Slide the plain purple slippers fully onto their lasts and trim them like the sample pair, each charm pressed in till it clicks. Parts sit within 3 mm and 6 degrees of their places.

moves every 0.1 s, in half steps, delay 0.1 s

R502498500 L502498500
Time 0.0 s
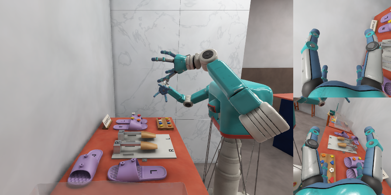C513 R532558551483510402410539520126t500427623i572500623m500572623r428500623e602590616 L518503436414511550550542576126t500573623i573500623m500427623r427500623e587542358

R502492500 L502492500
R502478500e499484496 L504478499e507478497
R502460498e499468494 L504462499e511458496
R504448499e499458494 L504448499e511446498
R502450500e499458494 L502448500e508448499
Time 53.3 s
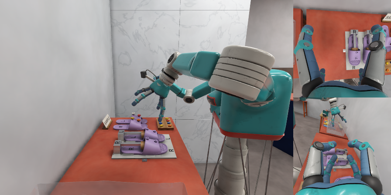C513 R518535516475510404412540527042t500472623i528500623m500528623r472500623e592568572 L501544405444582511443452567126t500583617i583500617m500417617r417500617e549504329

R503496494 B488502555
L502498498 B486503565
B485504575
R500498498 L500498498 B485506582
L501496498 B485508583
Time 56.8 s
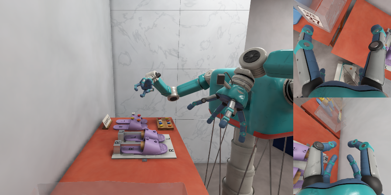C513 R493536459467526409407478528042t500472623i528500623m500528623r472500623e552559552 L551543358445582484419452533126t500583617i583500617m500417617r417500617e628504312

R469452499510520569500e495472516
R481442497513516573500e495470518
R495434497514512578500e495468518
R513430492513506583500e497468519
R531430485513500587500e498468518
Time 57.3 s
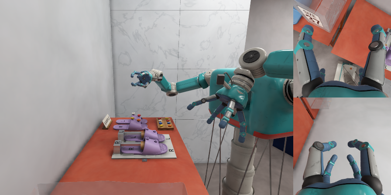C513 R486523458444507418441426534042t500472623i528500623m500528623r472500623e551551556 L551544358445582484419452533126t500583617i583500617m500417617r417500617e628504312

R551434481514494588500e500468519
R570444476516490589500e501466520
R588458471519484589500e501464520
R603478469523478589500e503464521
R611500472526472588500
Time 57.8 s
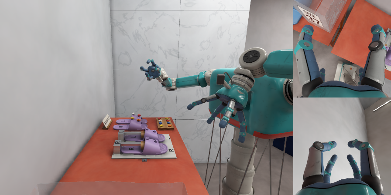C513 R505506451462475411522404517042t500472623i528500623m500528623r472500623e551542562 L551544358445582484419452533126t500583617i583500617m500417617r417500617e628504312

R618524476528468585500
R620546485532464583500e507466519
R616566494536460581500e509468520
R608586506539460576500e510466521
R596602522541460572500e511466519
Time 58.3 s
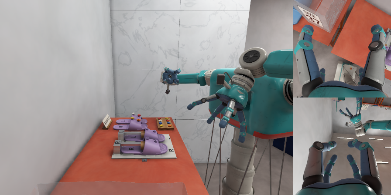C513 R537519447510493401581443512042t500472623i528500623m500528623r472500623e552532567 L551543358445582484419452533126t500583617i583500617m500417617r417500617e628504312

R581612536545458567500e511468517
R567614551545460563500e514470519
R551614562546462558500e514472519
R534610572548464555500e514472516
R519602581548466550500
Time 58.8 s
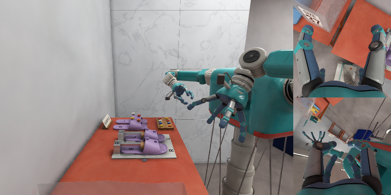C513 R556551460534546418594487532042t500472623i528500623m500528623r472500623e556524572 L551544358445582484419452533126t500583617i583500617m500417617r417500617e628504312

R508592586547468545500
R499580590547472542500
R490568589544474538500
R485556586542478534500
R480544582539480532500
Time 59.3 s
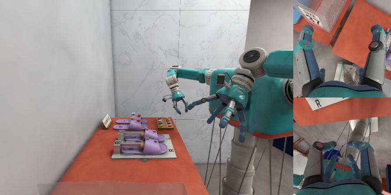C513 R557573482527584453584503554042t500472623i528500623m500528623r472500623e560517576 L551543358445582484419452533126t500583617i583500617m500417617r417500617e628504312

R479532577536482528500
R480524568531486525500
R480516561529490521500
R482510553524492518500
R486506543521492516500
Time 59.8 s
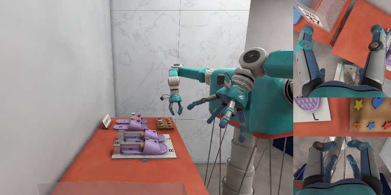C513 R550583505507599488574503568042t500472623i528500623m500528623r472500623e563514579 L551544358445582484419452533126t500583617i583500617m500417617r417500617e628504312

R489502536516494513500
R491500525512496508500
R495500516508498505500
R498498506
hold
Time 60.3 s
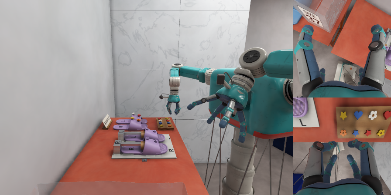C513 R547584512499600499570501571042t500472623i528500623m500528623r472500623e565513580 L551544358445582484419452533126t500583617i583500617m500417617r417500617e628504312

hold
R500514500
R500534500e492512495
R501550498501500498500
R501554498
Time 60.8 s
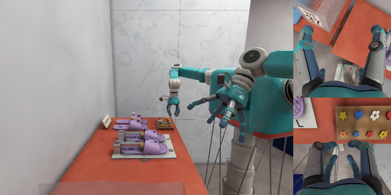C513 R547589513499600500570501571042t500472623i528500623m500528623r472500623e564515580 L551543358445582484419452533126t500583617i583500617m500417617r417500617e628504312

R503548499499498497500
R500534500
R502518501
hold
hold
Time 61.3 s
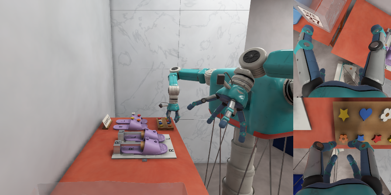C513 R547599512500600500570500572042t500472623i528500623m500528623r472500623e562521578 L551544358445582484419452533126t500583617i583500617m500417617r417500617e628504312

hold
R490508501500502500500t500502499i496500499m500496499r504500499
R480520501t500507497i489500496m500489496r511500496
R477530502500502500500t500503500i496500499m500496499r504500499
R480532501t500507498i490500496m500490496r510500496
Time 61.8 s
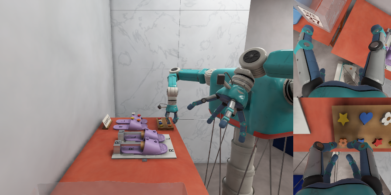C513 R545602513500600500570500571036t500475622i524500622m500524622r476500622e561522578 L551544358445582484419452533126t500583617i583500617m500417617r417500617e628504312

R489530502t500497502i505500502m500505502r495500502
R496524502t500501501i500500502m500500502r500500502
R499514502t500508502i494500503m500494503r506500503
R500504500i491500501m500491501r509500501
Rt500505500i496500500m500496500r505500500
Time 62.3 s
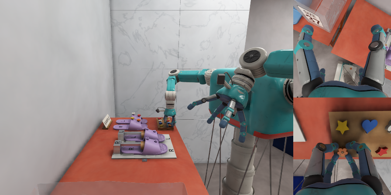C513 R542609513500600500571500571029t500479623i521500623m500521623r479500623e560526577 L551543358445582484419452533126t500583617i583500617m500417617r417500617e628504312

Rt500503498i495500498m500495498r505500498
Rt500509495i487500493m500486493r514500493
Rt500515492i479500488m500479488r521500488
Rt500516491i477500487m500477487r523500487
hold
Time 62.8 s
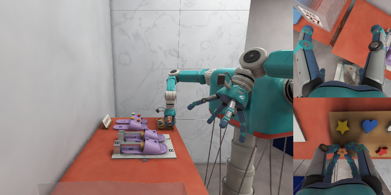C513 R542609513500600500571500571021t500483623i517500623m500518623r483500623e560527576 L551544358445582484419452533126t500583617i583500617m500417617r417500617e628504312

R502504501
Ri478500488
hold
R502500501
R501484498499500502500
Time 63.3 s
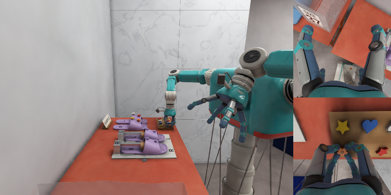C513 R542609513500600500571500571021t500484623i517500623m500518622r483500623e560527576 L551543358445582484419452533126t500583617i583500617m500417617r417500617e628504312

R499464490499500504500
R490458460496500514500 L503496499
R480466432493500526500e470504466
R472474415490500530500e460514452
R471478409488500526500e457516446
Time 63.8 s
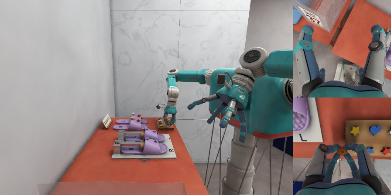C513 R538601503486599496570512571021t500483623i517500623m500518622r483500623e557525573 L551543358445582484419452533126t500583617i583500617m500417617r417500617e628504312

R472478408486500522500
R472478408487500516500
R470478407490500508500
R470480407492498502500
R469480408496498495500
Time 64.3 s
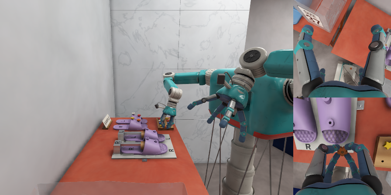C513 R529596477473595486567529568021t500483623i517500623m500518622r483500623e545530557 L551543358445582484419452533126t500583617i583500617m500417617r417500617e628504312

R469478408502500489500
R467478407508500484500
R467478407510498480500
R470480411513500477500
R472482418515500477500
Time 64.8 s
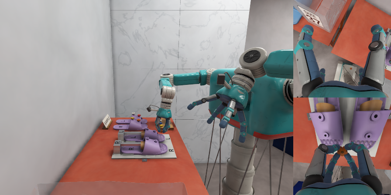C513 R520591452486599491569516570021t500483623i517500623m500518622r483500623e538530530 L551543358445582484419452533126t500583617i583500617m500417617r417500617e628504312

R478484435514500483500
R485488454510500488500
R493494478
hold
hold
